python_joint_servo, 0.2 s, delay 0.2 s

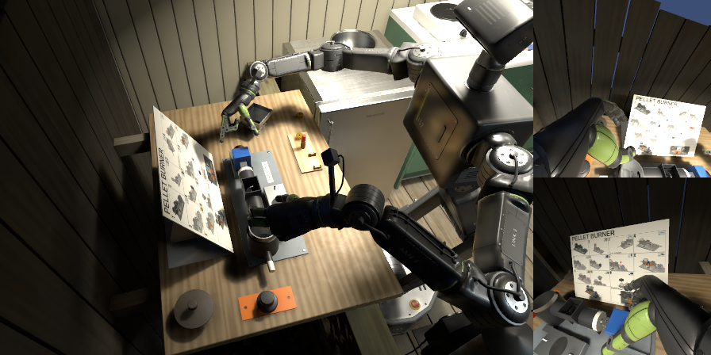R joints 66 45 -61 69 110 -49 14, 628 -184 162, -11 75 -65, 99 14 0, 71, tips 15 -12 123, 16 105 124, 6 44 75, -10 40 70, -21 38 62. L joints 80 60 -56 101 74 -58 79, 591 226 339, 28 -71 -64, -93 -37 0, 46, tips 15 -16 124, 23 -77 126, 6 -78 125, -10 -40 66, -22 -39 60. Torso joints 464. Base. Camera 651 668 970, -8 -63 -77, -99 14 0
right.servo_j([1.151, 0.783, -1.061, 1.200, 1.922, -0.847, 0.238])
right.gripper.move(0.071)
right.move_thumb(0.015, -0.012, 0.123)
right.move_index(0.016, 0.105, 0.124)
right.move_middle(0.006, 0.044, 0.075)
right.move_ring(-0.010, 0.040, 0.070)
right.move_little(-0.021, 0.038, 0.062)
left.servo_j([1.388, 1.047, -0.984, 1.755, 1.291, -1.009, 1.382])
left.gripper.move(0.046)
left.move_thumb(0.015, -0.016, 0.124)
left.move_index(0.023, -0.077, 0.126)
left.move_middle(0.006, -0.078, 0.125)
left.move_ring(-0.010, -0.040, 0.066)
left.move_little(-0.022, -0.039, 0.060)
torso.move(0.464)
base.move(0.000, 0.000, 0.000)

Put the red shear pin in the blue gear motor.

right.servo_j([1.140, 0.959, -1.132, 1.456, 1.857, -0.776, 0.361])
right.gripper.move(0.045)
right.move_thumb(0.015, 0.004, 0.124)
right.move_index(0.016, 0.082, 0.126)
right.move_ring(-0.010, 0.040, 0.066)
right.move_little(-0.021, 0.039, 0.059)
left.servo_j([1.389, 1.048, -0.983, 1.757, 1.291, -1.010, 1.384])
left.move_ring(-0.010, -0.040, 0.065)
left.move_little(-0.022, -0.039, 0.059)
